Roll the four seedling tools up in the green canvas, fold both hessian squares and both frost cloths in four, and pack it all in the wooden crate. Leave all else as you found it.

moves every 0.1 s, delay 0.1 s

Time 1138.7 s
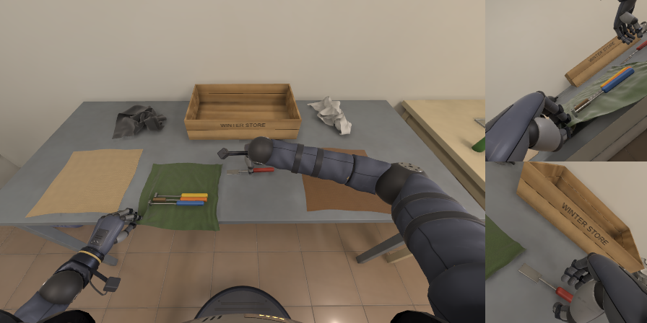C550 R511638366500600500494500600036t515521624i521572625m504574625r488572622l472575609e587583309 L415647315515579560486561422000t514453622i522445626m504446625r488451622l473449610e392595195 E500550

R518508508t500504500i500498500m500499500
R510505504t500501500i500501500m500498500
Rt500500499i500501500m500498500
Rt500499500
Rt500499500
hold
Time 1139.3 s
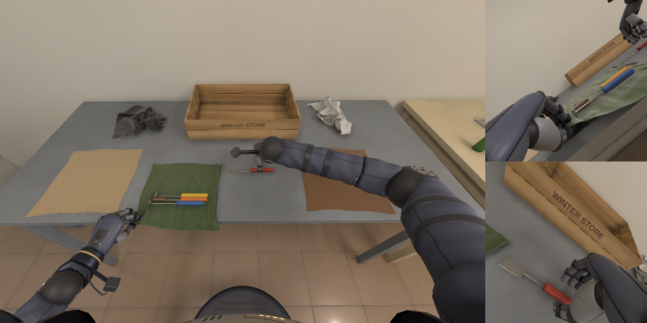C550 R516640369500600500494500600034t515523624i521572625m504572625r488572622l472574609e590584308 L415647315515579560486561422000t514453622i522445626m504446625r488451622l473449610e392595195 E500550

hold
R500506501i500499500m500499500
R500512501t500502500i500497500m500497500r500498500l500497500
R500516501t500504500i500498500m500499500
R500516501t500502500m500499500l500498500
R500511500501499500500t500505499i500498500m500499500
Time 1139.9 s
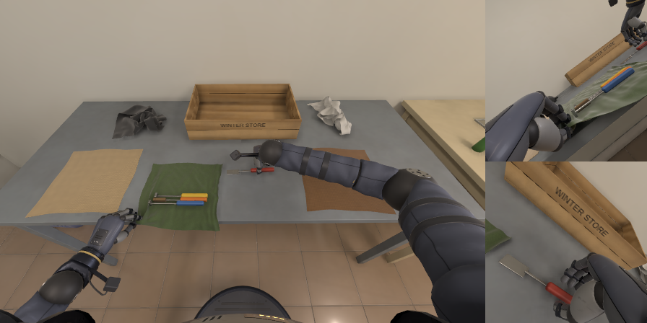C550 R516645369500600500494500600029t515525624i521569625m504570625r488570622l472571609e589587307 L415647315515579559486561422000t514453622i522445626m504446625r488451622l473449610e392595195 E500550

Rt500499500i500499500m500499500
R500499500500500500500
Rt500501500i500498500m500497500r500497500l500497500
R500500501t500504500m500499500
Rt500502500m500498500
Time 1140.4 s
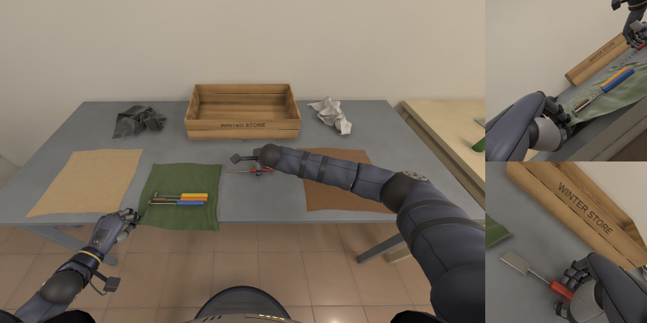C550 R516647369500600500494500600027t515526624i521568625m504568625r488569622l472571609e589587307 L415647315515579560486561422000t514453622i522445626m504446625r488451622l473449610e392595195 E500550

Rt500503500i500498500
Ri500497500m500497500r500496500l500497500
Ri500499500m500499500
Rt500507498i500497499m500498499
Rt500501500i500499500m500499500
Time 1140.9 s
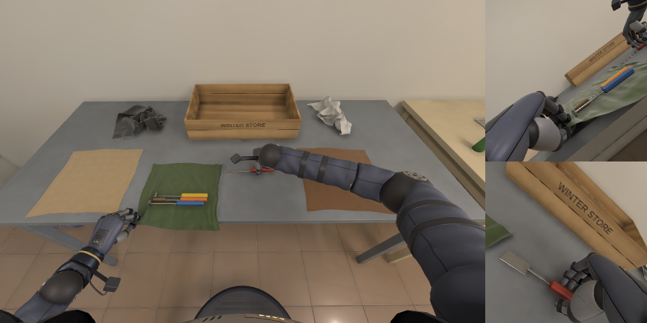C550 R516647369500600500494500600019t515530624i521564625m504565625r488564622l472566609e589587307 L415647315515579560486561422000t514453622i522445626m504446625r488451622l473449610e392595195 E500550

Rt500504499i500497499m500499500
Rt501508498i500495499m500498500r500499500l500498500
Rt501511497i500493498m500497499r500496500l500495500
Rm500497499
Ri499493498m500497499r500497499l500497500
